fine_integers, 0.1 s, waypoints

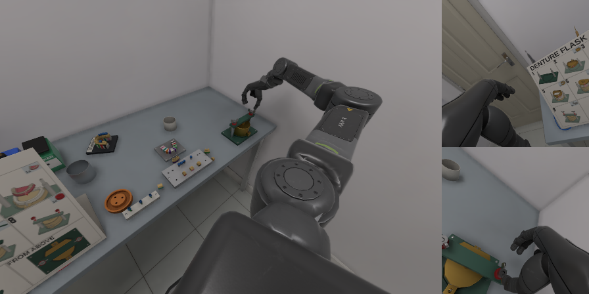R 284 -776 899, 0 1 -100, 96 -30 0, 47, tips 15 16 124, 24 78 125, 7 78 125, -10 40 66, -22 39 59. L 396 361 1066, 34 0 -94, -94 0 -34, 96, tips 15 12 123, 21 -106 124, 4 -106 125, -13 -107 122, -28 -104 102. Base. Head -60 43. Camera 81 -73 1317, 30 -63 -72, -86 -50 9
28397,-77574,89930,-25220,-18590,-64,4687,1510,1593,12394,2400,7759,12529,665,7803,12542,-992,3974,6616,-2163,3933,5923,39610,36116,106559,-20323,20276,-3585,9600,1505,1198,12309,2111,-10565,12424,397,-10618,12530,-1255,-10691,12154,-2814,-10437,10222,0,0,0,-10433,7492

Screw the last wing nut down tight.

28749,-77643,89814,-22191,-22109,-66,4702,1521,1570,12394,2397,7765,12526,662,7809,12538,-996,3977,6547,-2142,3941,5920,39659,36137,106536,-20385,20354,-3615,9600,1502,1195,12310,2112,-10563,12425,397,-10616,12531,-1257,-10692,12153,-2815,-10435,10223,10,-22,-2,-10429,7493
